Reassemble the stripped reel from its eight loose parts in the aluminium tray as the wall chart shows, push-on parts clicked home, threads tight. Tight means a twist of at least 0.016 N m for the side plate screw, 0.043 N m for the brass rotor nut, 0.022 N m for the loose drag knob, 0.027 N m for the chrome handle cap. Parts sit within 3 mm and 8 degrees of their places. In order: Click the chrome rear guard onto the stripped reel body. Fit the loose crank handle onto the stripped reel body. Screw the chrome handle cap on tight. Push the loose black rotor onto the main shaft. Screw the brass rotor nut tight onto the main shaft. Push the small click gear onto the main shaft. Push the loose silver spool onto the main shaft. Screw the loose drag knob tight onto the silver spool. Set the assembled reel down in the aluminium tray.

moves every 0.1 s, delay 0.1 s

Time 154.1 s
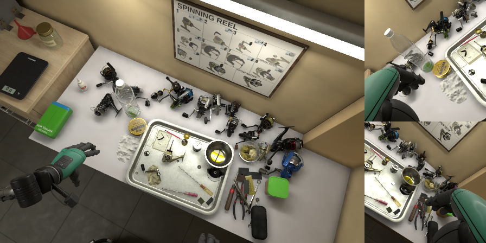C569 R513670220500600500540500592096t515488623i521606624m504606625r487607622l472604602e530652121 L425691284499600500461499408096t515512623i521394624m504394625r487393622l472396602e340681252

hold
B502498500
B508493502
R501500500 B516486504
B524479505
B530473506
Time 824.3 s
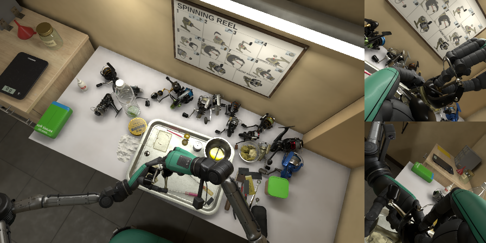C569 R495702285473596505416474547000t515537624i516557626m506543575r490541566l479539560e564683201 L490714278599505484484499401081t514502625i523407625m505406625r490457555l478458551e359692249

R499502498489539502500
R498502498489540502500
R498502499489541502500m501500500
R498502500489540502500
R499502500489540502500m500499500e497487507
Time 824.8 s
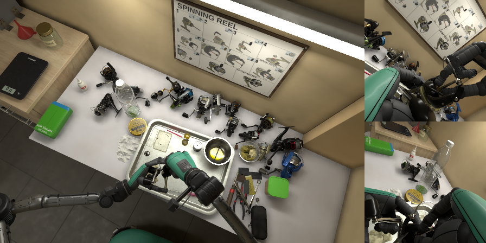C569 R495702285473596505464485592000t515536625i516556626m506544574r490541566l479539560e568677197 L490714278599505484484500401081t514502625i523407625m505406625r490457555l478458551e359691249

R499502499490539502500t502500500i499502500
R499502499493528501500
R499503500497513500500t502501500
hold
R500502500i499503500
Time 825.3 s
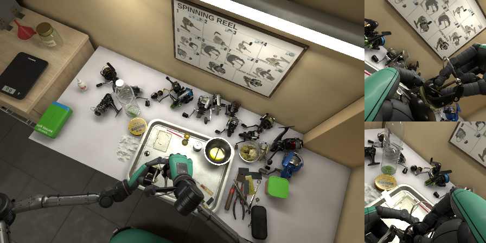C569 R495702286472596505508497600000t515535625i516556625m506543574r490541566l479539560e566674200 L490714278599505484484499401081t514502625i523407625m505406625r490457555l478458551e360691249

Rt501502499
R500501499t501499499i499506500
R501498500t501498499i499506500
R501496500502493499500i499506501
R501497500507475499500i499505501
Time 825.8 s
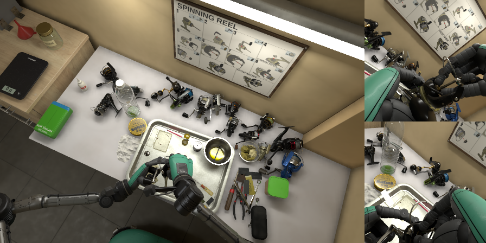C569 R495701285473596505507497600002t516534624i516560625m506543574r490541566l479539560e566674200 L490713278599505484484500401081t515503625i523407625m505406625r490457555l478458551e360691249

R501499499511459498500t499499500i499502501
R502500500514452498500i500499500
R501499500514451498500i501498500
R501499501514451498500i500498500
R500499500514449498500
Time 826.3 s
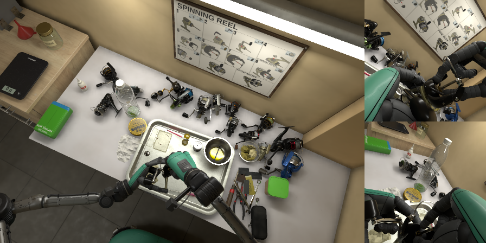C569 R495701285474596504440480578004t516533624i516562626m506543574r490541566l479539560e567680198 L490713278599505484484500401081t515503625i523407625m506406625r490457555l478458551e360691249

R499500500512457499500e484509519
R498503500507475500500
R499504500t500504500i501494500
hold
Ri501493499
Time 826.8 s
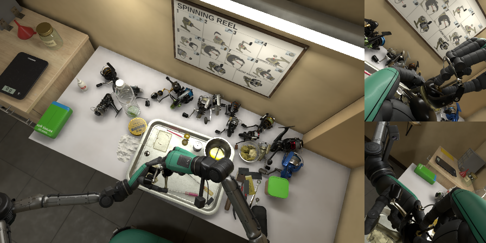C569 R495702285473596505412473538002t516535624i516560626m506543574r490541566l479539560e562683203 L490714278599506484484500401081t515503625i523407625m505406625r490457555l478458551e360692249

Ri501491499
Rt500502499i501492498
Rt500506498i501491497m500500497r500500497l500501498
R500502499500502499500i501493496l501500497
R499503499499506499500t501509498i501494498m500500497r500500497
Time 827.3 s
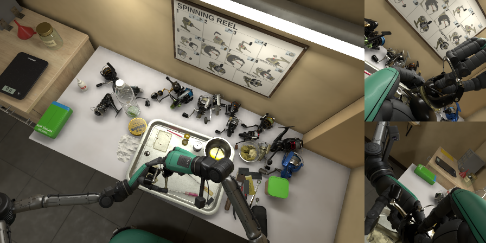C569 R495702285472596505412473538000t515537624i517551625m506543573r490541565l479539558e563683203 L490714278599505484484499401081t515503625i523407625m505406625r490457555l478458551e360692249

R499504499498507500500t501512497i501492497m501500497r500500497l500500498
Ri502490497m501500497r500500497l500500498
R500504499499502500500t502511497i502489496m500500497r500500497l500500498
Rm500500497r500500497l501501498
hold
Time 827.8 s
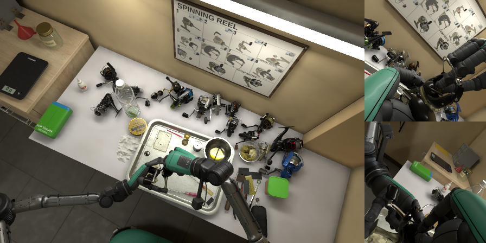C569 R495702285472596505415473544000t515539624i517552626m506543568r490540560l479539555e564683202 L490714278599505484484499401081t514503625i523407625m505406625r490457555l478458551e359692249

R499503499499502499500m500500497r500501497l500501498
R499503499496514500500
R499504499492528501500
R500504498489537502500m500501498r499501499l500501498
R499503498489538502500
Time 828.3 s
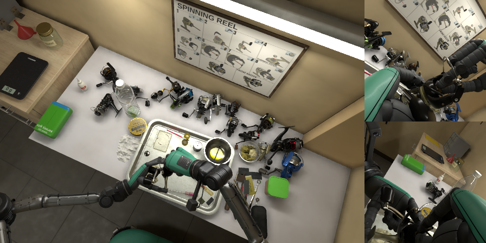C569 R495702286473596505428476566000t514539624i517552626m506543565r490541557l479541552e567680198 L490714278599505484484499401081t514503625i522407625m505406625r490457555l478458551e359692249

R499503498493526502500t504511497i501490497r500501499
R499503499497512501500
Rt507511497m500501499r500501499
hold
hold
